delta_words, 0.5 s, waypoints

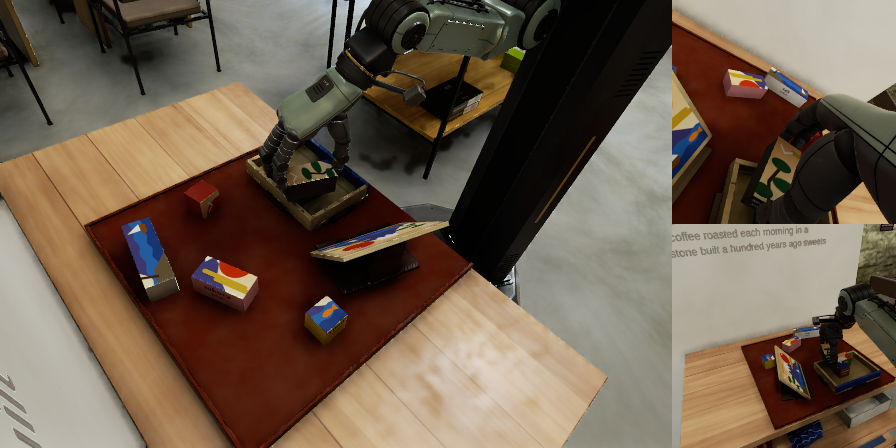R 5 481 537, 0 100 0, -92 0 -39, 82, tips 19 6 149, 31 107 150, 8 107 150, -13 52 67. Base. Camera 591, 8 75 66, 99 -10 0

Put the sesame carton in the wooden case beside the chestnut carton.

R right 26 down 2 away 3 ccw 19 close 15t500510500i500495501m500495500r500500500 B500500500
